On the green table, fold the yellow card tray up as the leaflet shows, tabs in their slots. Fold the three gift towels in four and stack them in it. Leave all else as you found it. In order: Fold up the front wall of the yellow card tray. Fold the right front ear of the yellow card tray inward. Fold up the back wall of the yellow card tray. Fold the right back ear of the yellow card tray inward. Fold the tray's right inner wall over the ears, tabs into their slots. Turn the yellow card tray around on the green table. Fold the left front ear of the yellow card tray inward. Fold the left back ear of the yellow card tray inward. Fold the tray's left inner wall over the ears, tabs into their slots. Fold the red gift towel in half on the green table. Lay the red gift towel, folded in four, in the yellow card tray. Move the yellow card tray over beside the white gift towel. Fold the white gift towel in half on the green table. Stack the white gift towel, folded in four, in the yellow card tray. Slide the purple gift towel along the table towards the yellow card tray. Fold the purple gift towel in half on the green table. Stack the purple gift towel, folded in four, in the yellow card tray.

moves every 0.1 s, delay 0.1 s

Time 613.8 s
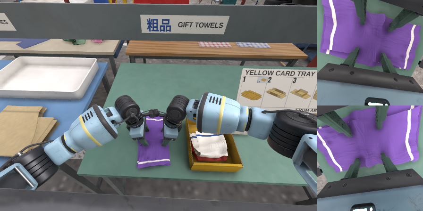C549 R505646328479598500500500600061e581573293 L485645329526597500500500400062e412599279

R500502500
hold
R500503500500500500494 L499503500500500500494
hold
R500503500500500500492 L500503500500500501493
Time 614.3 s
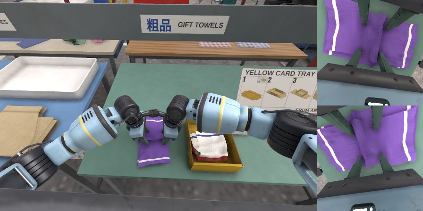C549 R504646329479598500500500600049e581573293 L485645328526596500500500400049e412599279

hold
R501503500500500499503
hold
R500503500499500500493 L499503501500500500493
R500503500499500500490
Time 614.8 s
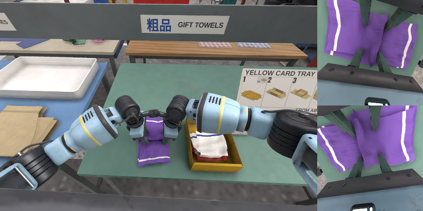C549 R505646328480598500500500600044e581573293 L485645328526597500500500400036e412599279

R500503500500500500500
R500503500500500500503 L500504500
R500503500500500500495 L500504500500500500494
R500503500500500500490 L499503500
R500503500499500500496
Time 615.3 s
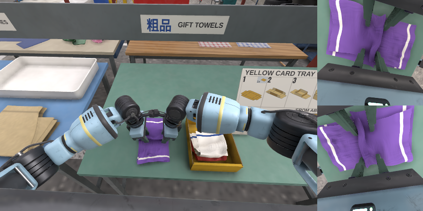C549 R504646329479598500500500600028e581573293 L485645328526597500500500400030e412599279

R501503500499500500503 L499504501
R501503500500500500493 L499504501500500500493
R501503500500500500490
R500504500500500499490
R500504500500500499503 L499503500
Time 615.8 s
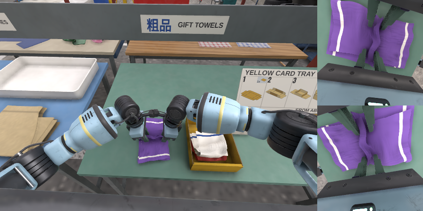C549 R504646329479598500500500600021e581574293 L485645329526596500499500400023e412599279

R501503500499500500495 L499504500500499501493
R501503500499500500490
R501503500500500500490
R500503500500500500503
R500504500500500500495 L499503500500500500493
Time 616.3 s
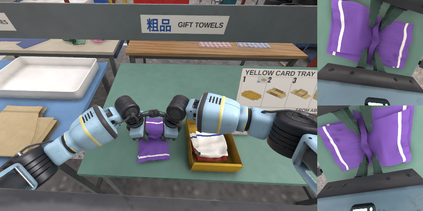C549 R504646329479598500500500600018e581573293 L485645328526597500500500400017e412599279

R500503500500500500491
R501503500499500500491
R500503500499500500491 L500504501
hold
hold
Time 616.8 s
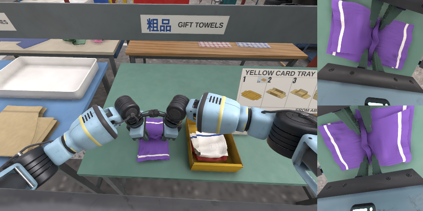C549 R504646329479598499500500600009e581574293 L485645329526597501500500400014e412599279

R501504500500501499495 L499503500500500500490
R501504500500501499495
L499504500499500500494
R501503500 L500504500499500501494
L500504500500500501494
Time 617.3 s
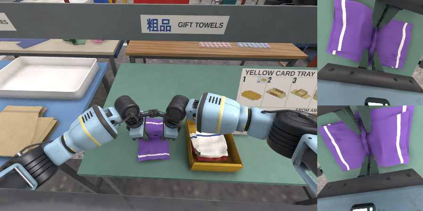C549 R504646329479598500500500600004e581574293 L485645329526596500500500400012e412599279

hold
R501504500500500500490 L499503500
hold
R501503500 L500504501
hold
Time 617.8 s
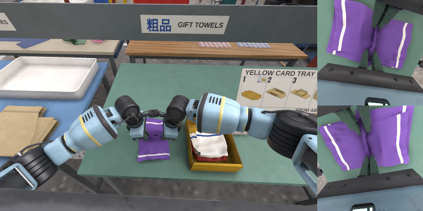C549 R504646328479598500500500600004e581574293 L485645328526597500500500400012e412599279

L499504500
hold
R501504500
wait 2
R501501500 L499501500
R501499500 L498499500
R501497501 L498497500
R500495501 L499495500
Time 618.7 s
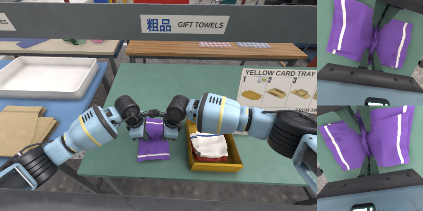C549 R505646328479598500500500600004e581573292 L485645328526597500500500400011e412599279

R500496500
L499499500
hold
hold
hold
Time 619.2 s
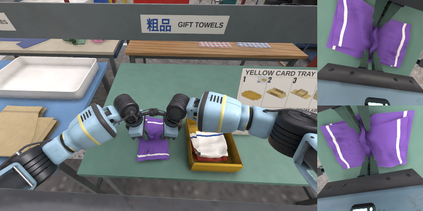C549 R505645328479598500501500600004e582573293 L485643328526597500500500400011e411599279

hold
hold
hold
hold
R501501500 L499501500
L498501500
hold
L499500500
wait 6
L500500500500500500519
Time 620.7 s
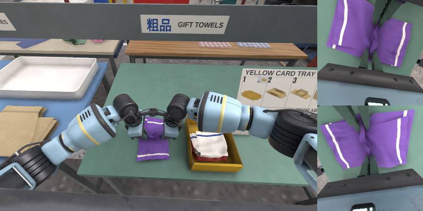C549 R505645328479598500501500600004e582573293 L484643328526597500500500400011e411599279

hold
hold
hold
R500499500 L499499500500500498512
R500498500 L498497500500500495500
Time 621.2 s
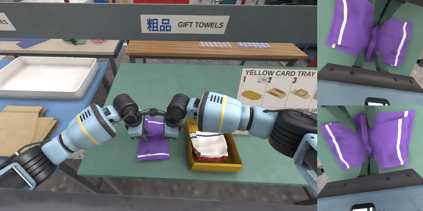C549 R505645328479598500501500600004e582573293 L484643328526597500500500400037e411599279

R500497500 L498496500500500493511
R500497499 L498496501500500493500
R500498499 L498497501499500493500
R500498500 L499499500499500492500
R500498500 L499500501500500493503
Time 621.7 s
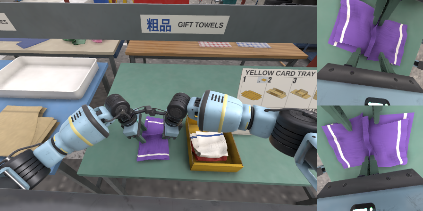C549 R505643328479598500501500600004e582572293 L483641329538592500500499400053e407599276

R500498500 L499500501500500493500
R500498500 L499501501500500493500
R500498500 L499501500500500493500
R500498500 L500500501500500492504
R500498500 L500501501500500492500
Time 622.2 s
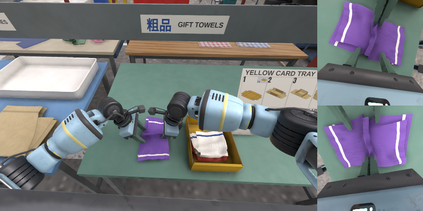C549 R505642328479598500501500600004e583572293 L482641329550586500500500400060e404601272

L499501501500500494500
hold
L500500500
hold
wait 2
L503500500500506500500
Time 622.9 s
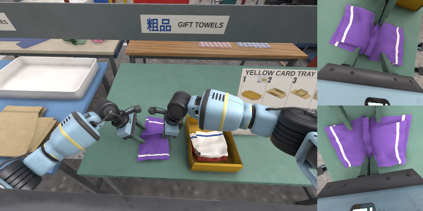C549 R505642328479598500501500600004e583571293 L482642329556583500500500400060e402602270

L505500500500512500500
L506500500500514500500
L505500500500513500500
L505500500500513500500
L505500500500513500500
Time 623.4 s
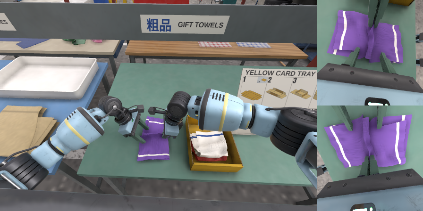C549 R505642328479598500501500600004e583571293 L485642329555583489481500402060e406600275

L503500500500508500500
L501500500
hold
hold
L500501500
L501502500
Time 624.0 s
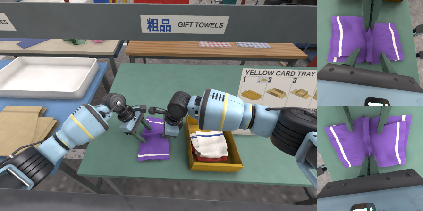C549 R505642328479598500501500600004e583572293 L486642329554583482469500405060e409599278

L501502500
L501502499
L501502499
L502503500
L502503500
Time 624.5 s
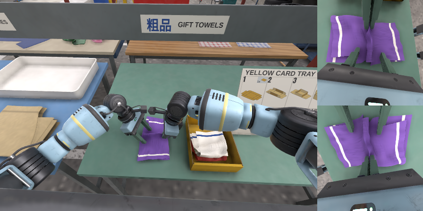C549 R505642328479598500501500600004e583572293 L486643329553583482469500405060e409599278

L502502499
L501502499
L501502499
L502503499
hold
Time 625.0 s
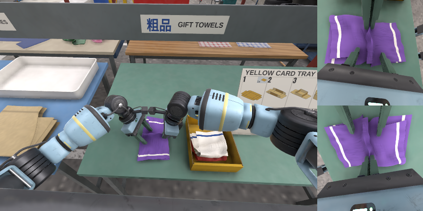C549 R505642328479598500501500600004e583571293 L487644329554583483469500405060e410600278

L501502500500500501493
R500500500
hold
hold
L500503499500500500495
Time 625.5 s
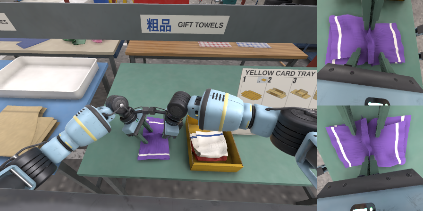C549 R505642328479598500501500600004e583572293 L488644329553583483469500405053e411600278

hold
hold
hold
L500502500500500500494
hold
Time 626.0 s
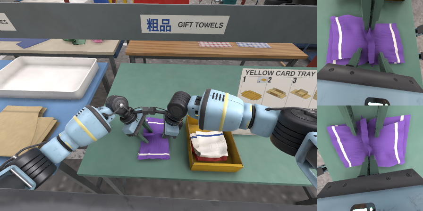C549 R505642328479598500501500600004e583572293 L488644329553583483469500405043e411600278

hold
hold
L500503499500500500495
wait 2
L499503500
L499503500500500501494
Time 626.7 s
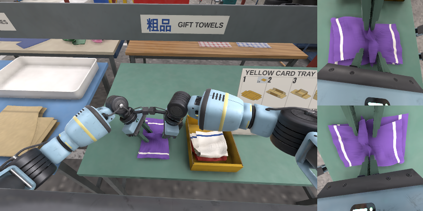C549 R505642328479598500501500600004e583571293 L488644329554583483469500405037e410600278

hold
hold
hold
L500503500500500500495
hold
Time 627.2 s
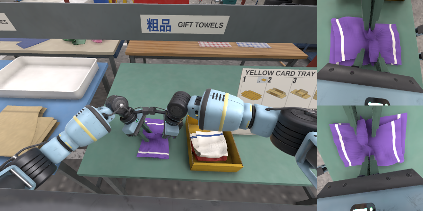C549 R505642328479598500501500600004e583572293 L488644329553583483469500405027e410600278

L499502499
hold
L500503500500500501494
hold
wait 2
L499503499500500500495
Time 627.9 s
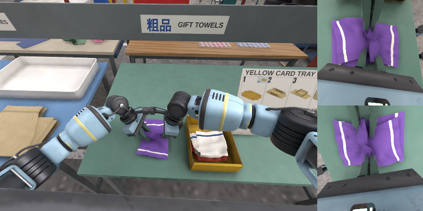C549 R505642328479598500501500600004e583571293 L488644329553583483469500405021e411600278

hold
hold
hold
L499503500499500501494
hold
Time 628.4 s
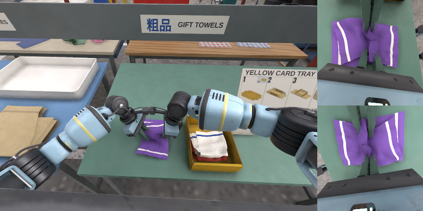C549 R505642328479598500501500600004e583571293 L488644329554583483469500405011e410600278

L500503500
hold
L499503500500500500495
L499503500500500500495
hold
hold
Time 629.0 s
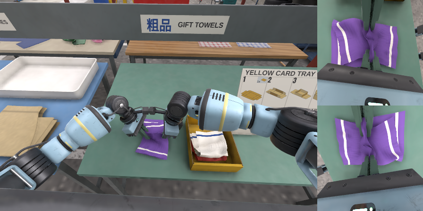C549 R505642328479598500501500600004e583572293 L488644329554583482469500405005e411600278

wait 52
R500497500 L499500500500497501500
R500494500 L499497499500494501500
R500491500 L498493499500493500500
R500490500 L498490500501493500500
R500489500 L499489500501493500500
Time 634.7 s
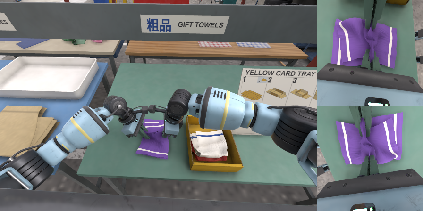C549 R505639328479598500501500600004e583570293 L488642328554583487477500403005e409600276

R500488500 L499488500500493500500
R500486500 L499486500500493500500
R500485500 L499485500500494500500
R500483500 L499483500499494500500
R501481501 L499481500499493500500
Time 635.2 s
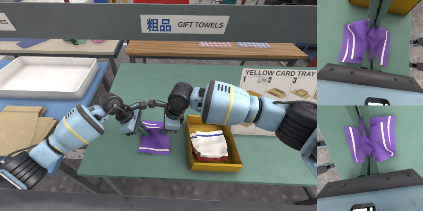C549 R505631328479598500501500600004e584567294 L487634328555583494490500401005e405600275

R501479501 L499479501500493500500
R500480501e501487503 L499480501500494500500
R500487500 L499487500500496500500
hold
hold
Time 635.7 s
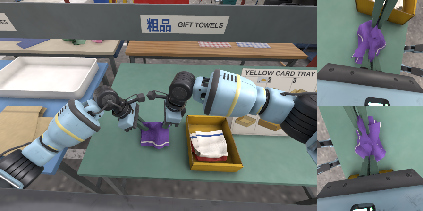C549 R505622329479598500501500600004e585562295 L486625329556583500500500400005e403598275

hold
hold
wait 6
R501491502501499500500 L498489503501500505500
R502482503502500500500 L498478505502500509500
R503478504503500500500 L500475506503500507500
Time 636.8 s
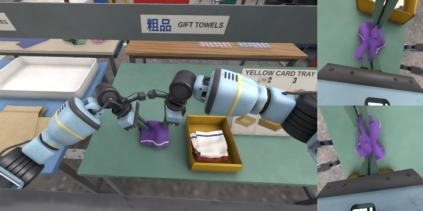C549 R505620330479598501500499600004e586561295 L486622330552585501500501400005e403597277

R504479505503500499500 L503480506503500503500
R506480507503501499500 L505481508503501501500
R508481508504501500500 L508481509504501500500
R512484508504500500500 L511484509504500500500
R515485509503500500500 L514485509504500500500
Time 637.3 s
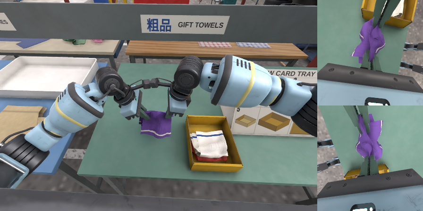C549 R508609333479597508501492600004e589556295 L489611334548587506498508400005e407591284

R516487509503501499500 L516487510504500500500
R517489509504501499500 L516489510504500500500
R518491509504500500500 L517491509503501500500
R518492509503500500500e514492495 L518492510503501500500
R519493509504501500500 L519493510504500500500
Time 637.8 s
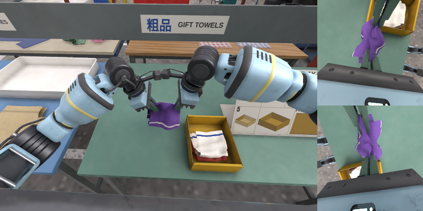C549 R517602338479597514502486599004e595552293 L498605339548587511497514401005e414588289

R520494509504501499500 L519494509504500500500
R520496509504500499500 L519496510505500500500
R520498510504500500500 L520498510505500500500
R521499509505500500500 L520500509504500500500
R521499508505501500500 L520499509504500500500
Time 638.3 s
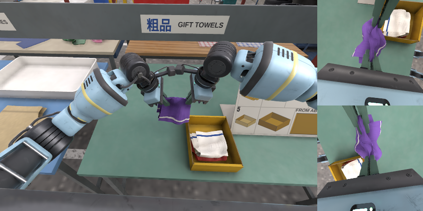C549 R528600343480596522503479598004e603550290 L509602344549586518497522402005e423585293

R521499508504501500500 L520499509505500500500
R521499508504500499500 L520499508505500500500
R521500508505500499500 L521499508505500500500
R521500508505500500500 L520499508505500500500
R521500508505500500500 L521500508505500499500
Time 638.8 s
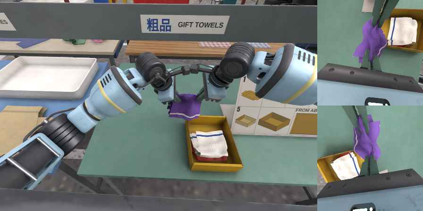C549 R540600348480593530503470595004e611550285 L521602349549584525496530405005e432583295

R521500508505500499500 L520500509505500500500
R521500508505500499500e512497490 L520500509505500500500
R521500508505501500500 L520499509505500500500
R520501509505501500500 L520501509505500500500
R521503509504500500500 L520503509505500500500
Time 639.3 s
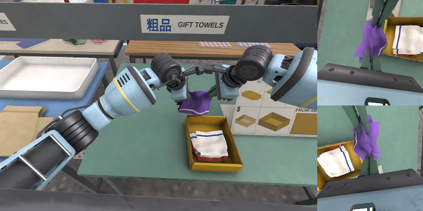C549 R551600352481590538503462592003e618550279 L532602354549581532496539408005e442581296

R521504509504500500500 L519505509504500500500
R519505509505500500500 L519505509505500499500
R518508509506500499500 L518507509506499499500
R516509508506500499500 L515509509505499500500
R510506505 L509506506503500500500
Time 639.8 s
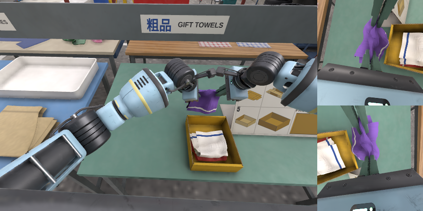C549 R562603357481587546503453588003e622552274 L543605359550578539497547412005e451579296

R503502502 L502502502
hold
hold
hold
hold
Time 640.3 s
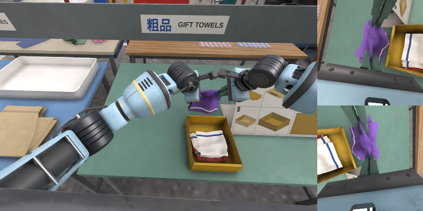C549 R563604358481586548503452588003e623553273 L544606360550577540496548412005e453579296

hold
hold
hold
hold
hold
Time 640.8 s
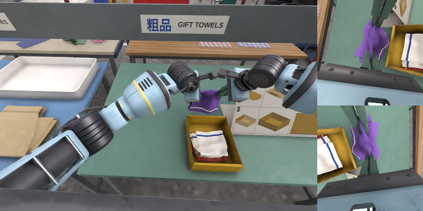C549 R563604358481586548503452588003e623553273 L544606359550577540497548412005e453579295

hold
hold
R503509502503501500500 L501508503503500500500
R504517503505501500500 L503516505505500500500
R504521500504501500500 L503521501504499500500
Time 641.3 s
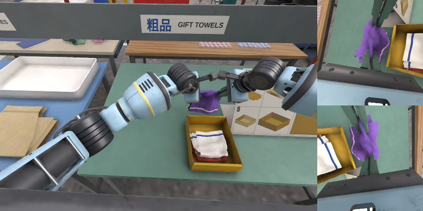C549 R564607359481585550503450586003e623554273 L544609360550576542496551414005e453580295

R503517496 L502518496
R501514488 L500514488500500500500
R500510482 L499510482
R500509479498500500500e508498490 L499509479499500500500
R501508478 L499509478498500500500
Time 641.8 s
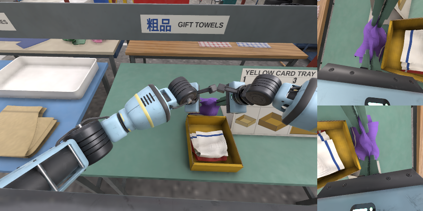C549 R564615353481583552504448585003e626558269 L545617355550575544497552415005e452586292

R501506479498500500500 L500507479497500500500
R501507478497500499500 L500507478
R500506479 L500506478499500501500
R500507479 L500507478499500501500
R500506479 L500507479
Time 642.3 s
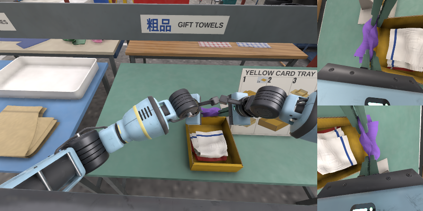C549 R564619341482585549504451587003e630558263 L545621343550576541497549413005e449592288

R501506480 L500506481e493508496
R500504488 L500504488
hold
R500499500
hold
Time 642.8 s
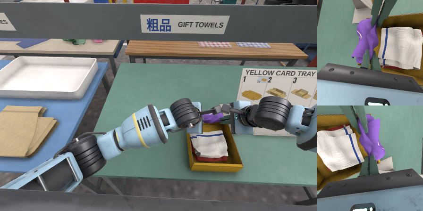C549 R564620334482585549504451587003e632558259 L545622336550576541497549413005e447595286

hold
hold
L500499500
hold
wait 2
R502502495 L500502494499500500500
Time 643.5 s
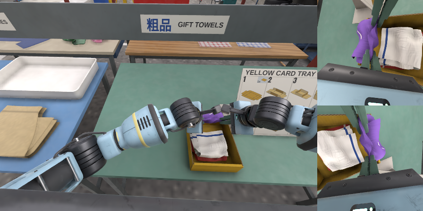C549 R564620334482585548504451587003e632558259 L545622336550576541497549413005e447595286

R503504490499500501500 L502504489
R504505487 L503505487499500500500
R504505487499500500500 L503505487
R503505488 L502506487499500500500
R502506488499500500500 L501506487
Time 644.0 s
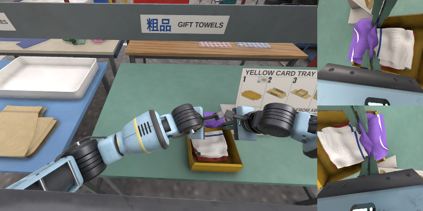C549 R566622328481586547504453588003e634558255 L546625330550577540497547412005e447597284

R502506487498500500500 L501506488499500500500
R502506487 L501507487498500500500
R502506488499500500500 L501506487498500500500
R502507488498500500500 L501506488
R501507488 L500507488498500500500
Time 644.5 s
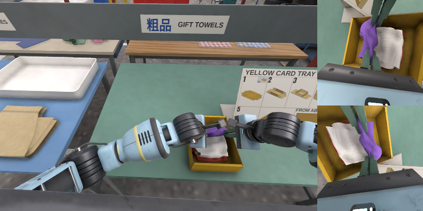C549 R567626322480587545504455589003e636559251 L547628323550578537497545411005e447601281

R500507488498500499500 L499508488
R499507488 L499507488498499501500
R500507488498500500500 L499508488e498503497
R500507488 L500507488498500500500
R500507489498500500500 L499506489
